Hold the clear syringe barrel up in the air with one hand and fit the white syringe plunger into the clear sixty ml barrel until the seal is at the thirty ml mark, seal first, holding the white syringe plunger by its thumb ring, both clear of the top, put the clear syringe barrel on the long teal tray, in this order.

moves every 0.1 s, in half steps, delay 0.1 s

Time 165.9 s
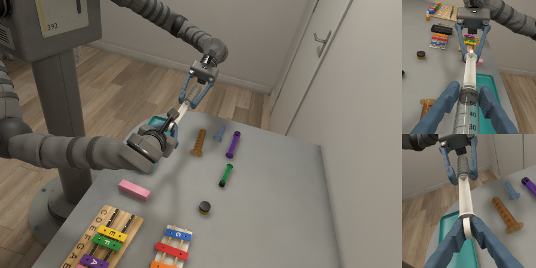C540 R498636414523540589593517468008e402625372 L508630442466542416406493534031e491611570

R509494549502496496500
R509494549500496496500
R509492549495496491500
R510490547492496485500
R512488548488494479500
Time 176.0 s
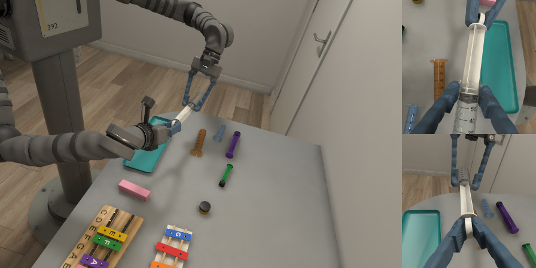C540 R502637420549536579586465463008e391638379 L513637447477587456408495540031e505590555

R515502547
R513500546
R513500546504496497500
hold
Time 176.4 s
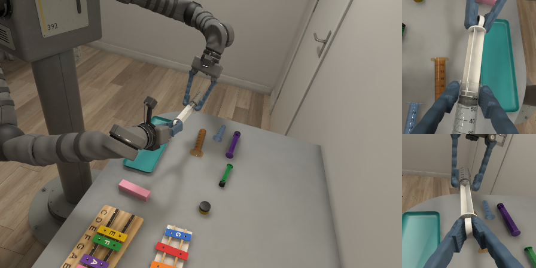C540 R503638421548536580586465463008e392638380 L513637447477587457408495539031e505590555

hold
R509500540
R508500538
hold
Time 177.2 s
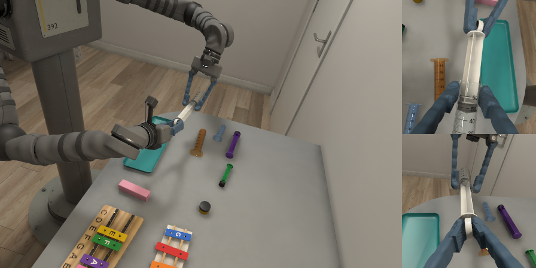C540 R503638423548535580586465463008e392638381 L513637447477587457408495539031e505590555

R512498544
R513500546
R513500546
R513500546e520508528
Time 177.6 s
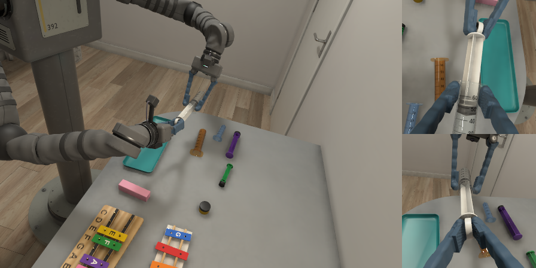C540 R504638424549535580586465463008e393638381 L513637447477587457408495539031e505590555

R513500546503496499500e522508528
R513498546
R511498546
hold
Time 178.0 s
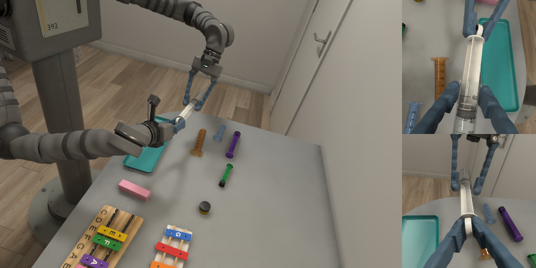C540 R505638425548535580586465464008e394639383 L513637447477587457408495539031e505590555

hold
hold
hold
hold
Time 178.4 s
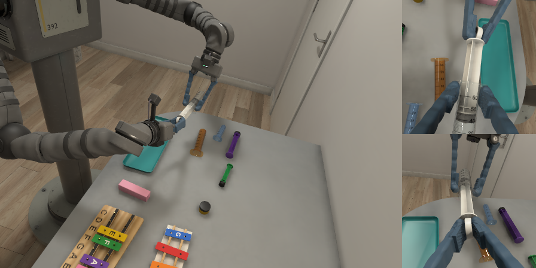C540 R505638426548535580586465464008e394639383 L513637447477587457408495539031e505590555

R509500540
R512500544
R514500549
R515500552503496499500
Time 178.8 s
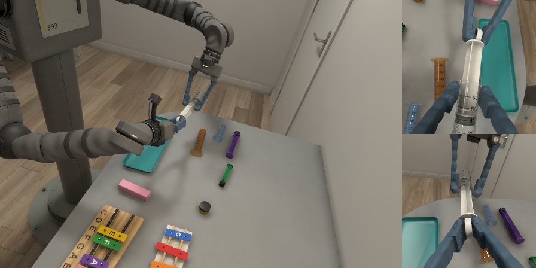C540 R505638427548535580586465464008e394639384 L513637447477587457408495539031e505590555

R516498554
R515498552
R508498542
R502498528502498501500
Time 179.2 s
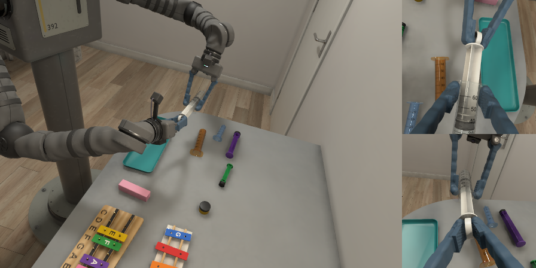C540 R506638429548535581586465464008e395639384 L513637448477587457408495539031e505590555

R496498513
R491496500499500502500
R490496493499500502500
R489496490497502501500
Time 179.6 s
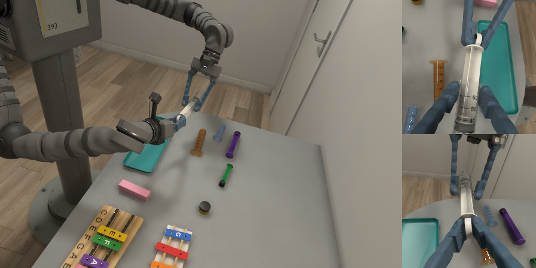C540 R505638427548536580586465463008e394639383 L512637445476586456409495540031e505591554

R495498493
hold
hold
hold
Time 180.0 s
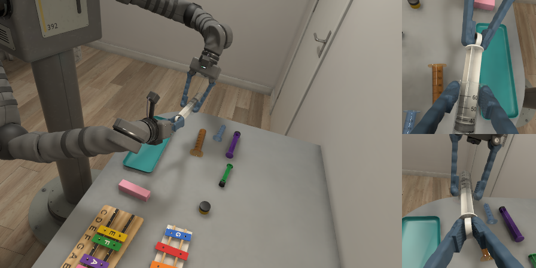C540 R504637426549536579586465463008e393639382 L511637444476586455409496541031e505591554

R499500502500500500524 L498502499500500500492
R500500500
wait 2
R502500501
hold
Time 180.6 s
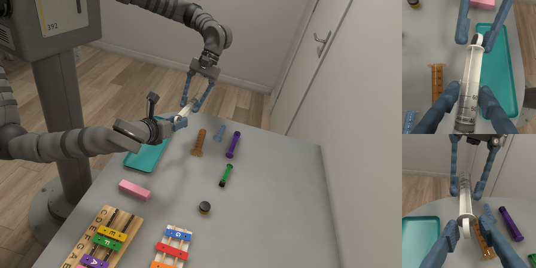C540 R504637426549536580586465463032e393639382 L511637444476586455409496541031e505591554

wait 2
R497500496
R493498483
R485490466 L496500498
R484474432 L481504488500496500500
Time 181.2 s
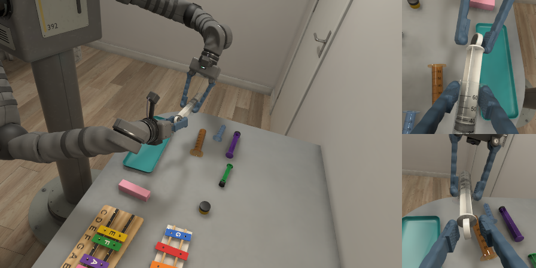C540 R503637425549536579586465463032e392639381 L511637444476586455409496541031e505591554

R487454404 L459508475501494503500
R500436386e513448442 L427516457501490503500
R513426384e528438443 L402522445503486504500
R517430402 L391532437502484505500
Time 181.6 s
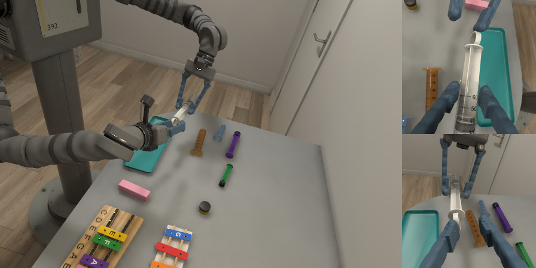C540 R502630410549536579586465463032e393631372 L503639440476586455407494537031e505595550

R516444423 L390544434502482505500
R511466454 L401566442501482507500
R507482477 L418586453499484506500
L446590469500488504500
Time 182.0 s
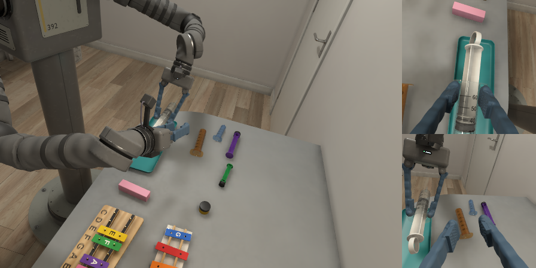C540 R504621398549536580586465463032e397624367 L486647430478586454404491528031e503603542

L472580484e475554492
L489552495
hold
L500510500
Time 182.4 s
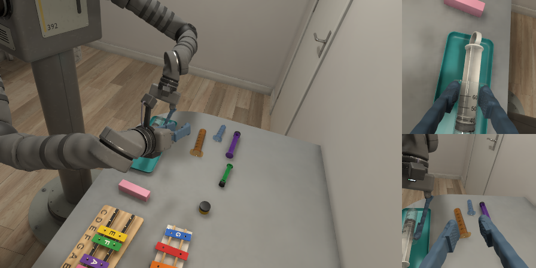C540 R505621397549536579586465463032e397624367 L481659427479586453403489524031e500610541

L500502500
hold
hold
L500516500502500501500
L502530501504502502490
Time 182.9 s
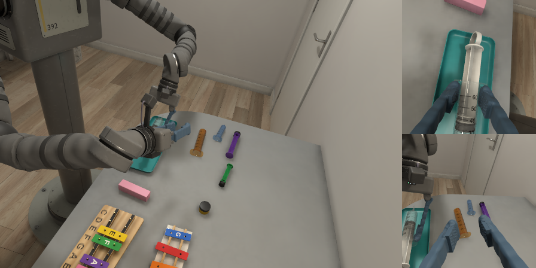C540 R505621397549536579586465463032e397624367 L481660427479586453403489524031e500610541

L501538503
L501532503504502502500
L499524502
L500516500
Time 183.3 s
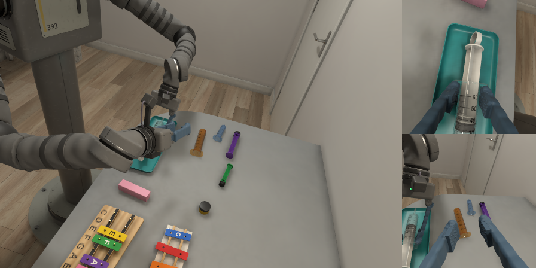C540 R505621397549536579586465463032e397624367 L481665427478586455404488525030e499612540

hold
hold
hold
hold
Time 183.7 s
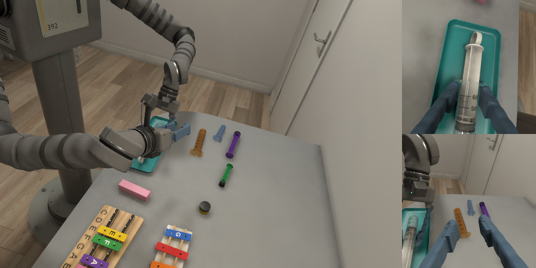C540 R505621397549536579586465463032e397624367 L481666427478586455404488525030e499612540

L500500500500500500516
hold
hold
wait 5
L500492500
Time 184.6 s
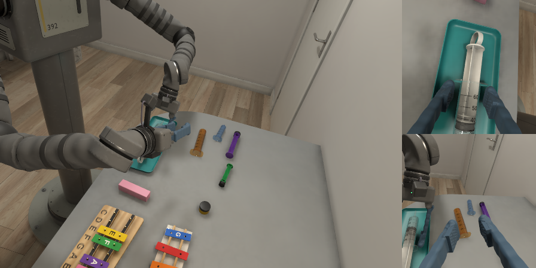C540 R505621397549536579586465463032e397624367 L481666427478586455404488525047e499612540

L504478502
L508452506
L514420512
L518394518
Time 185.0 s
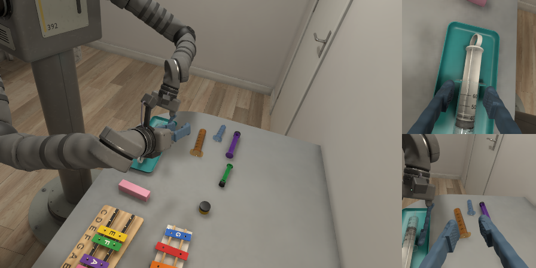C540 R505621397549536579586465463032e397624367 L482662428478586455404488524047e500609541

L521380521
L520384523
L516400521
L513426515
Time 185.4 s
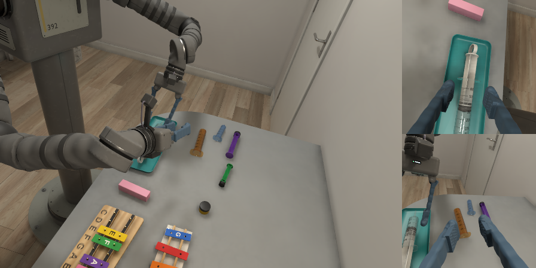C540 R505621397549536579586465463032e397624367 L485643431478586455404488524047e505599543

L506458510
hold
hold
hold
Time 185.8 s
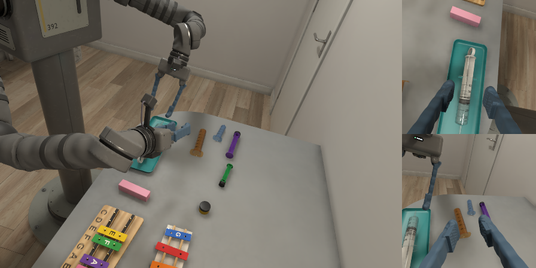C540 R505621397549536579586465463032e397624367 L486636433478586455404488524047e506596544

hold
hold
hold
hold
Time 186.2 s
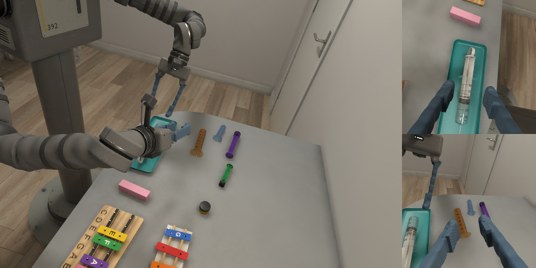C540 R505621397549536579586465463032e397624367 L486636433478586455404488525047e506596544

hold
hold
hold
hold
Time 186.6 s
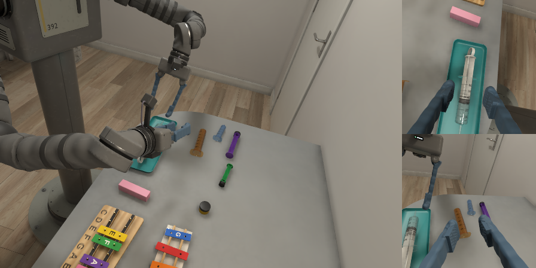C540 R505621397549536579586465463032e397624367 L486636433478586455404488525047e506596544

done
